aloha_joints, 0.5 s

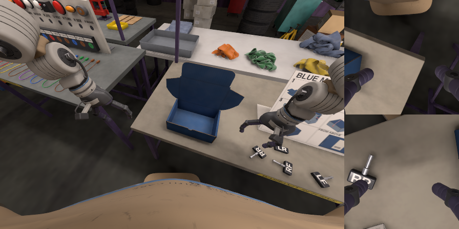R joints 114 63 -116 133 -74 5 109, 286 -334 111, 0 9 -100, 66 75 7, 80, tips 0 -50 146, 0 46 147. L joints 114 44 -103 122 -69 17 81, 339 207 177, 0 -24 -97, 1 97 -24, 77, tips 0 50 146, 0 -43 147. Torso joints 492. Base. Head 0 55. Camera 94 -1 550, 57 0 -82, 0 -100 0
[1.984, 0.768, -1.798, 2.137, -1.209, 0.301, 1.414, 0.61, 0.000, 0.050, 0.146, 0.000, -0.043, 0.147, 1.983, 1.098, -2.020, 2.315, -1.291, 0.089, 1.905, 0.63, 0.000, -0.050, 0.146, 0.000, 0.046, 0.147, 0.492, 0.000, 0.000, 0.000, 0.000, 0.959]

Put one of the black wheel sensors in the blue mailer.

[1.984, 0.767, -1.798, 2.134, -1.210, 0.301, 1.413, 0.34, 0.000, 0.032, 0.146, 0.000, -0.027, 0.147, 1.923, 1.297, -2.080, 2.300, -1.368, -0.066, 2.086, 0.56, 0.000, -0.044, 0.146, 0.000, 0.042, 0.147, 0.492, 0.000, 0.000, 0.000, 0.000, 0.958]
